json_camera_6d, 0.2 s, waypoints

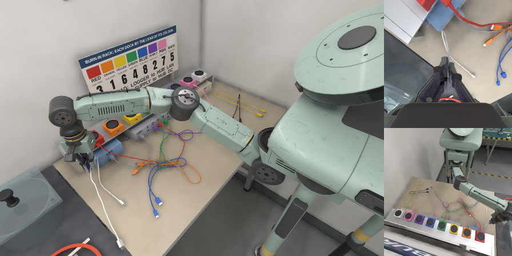R -365 134 777, 1 74 67, 100 -4 3, 1. Base. Camera 1582, -1 -74 -67
{"arm": {"position": [-0.365, 0.134, 0.777], "rotation": [-0.050, -0.672, 0.739, 0.999, -0.038, 0.033], "gripper": 0.001}, "base": [0.000, 0.000, 0.000]}

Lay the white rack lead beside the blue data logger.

{"arm": {"position": [-0.366, 0.149, 0.796], "rotation": [0.055, -0.672, 0.738, 0.998, 0.032, -0.045], "gripper": 0.000}, "base": [0.000, 0.000, 0.000]}
